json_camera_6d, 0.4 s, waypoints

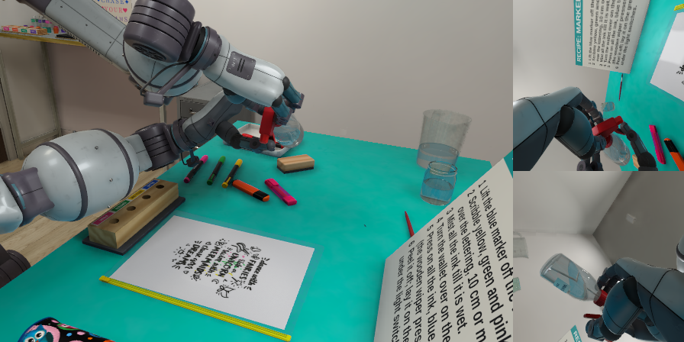R 33 -91 779, 88 28 -38, 33 -94 7, 64, tips 21 16 153, 34 100 154, 9 100 154. L 26 -111 740, 28 24 93, -92 -20 33, 16, tips 21 -40 153, 33 -76 154, 8 -76 154. Base. Camera 450, 4 -90 -43
{"right": {"position": [0.033, -0.091, 0.779], "rotation": [0.334, 0.190, 0.923, 0.331, -0.941, 0.074], "gripper": 0.064, "thumb": [0.021, 0.016, 0.153], "index": [0.034, 0.100, 0.154], "middle": [0.009, 0.100, 0.154]}, "left": {"position": [0.026, -0.111, 0.740], "rotation": [-0.262, 0.951, -0.163, -0.924, -0.198, 0.327], "gripper": 0.016, "thumb": [0.021, -0.040, 0.153], "index": [0.033, -0.076, 0.154], "middle": [0.008, -0.076, 0.154]}, "base": [0.000, 0.000, 0.000]}

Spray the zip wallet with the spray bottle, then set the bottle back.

{"right": {"position": [0.025, -0.080, 0.753], "rotation": [0.330, 0.191, 0.925, 0.332, -0.940, 0.076], "gripper": 0.064, "thumb": [0.022, 0.015, 0.153], "index": [0.033, 0.100, 0.155], "middle": [0.009, 0.101, 0.154]}, "left": {"position": [0.018, -0.099, 0.715], "rotation": [-0.258, 0.953, -0.160, -0.926, -0.197, 0.321], "gripper": 0.000, "thumb": [0.024, -0.073, 0.140], "index": [0.031, -0.060, 0.148], "middle": [0.007, -0.058, 0.144]}, "base": [0.000, 0.000, 0.000]}
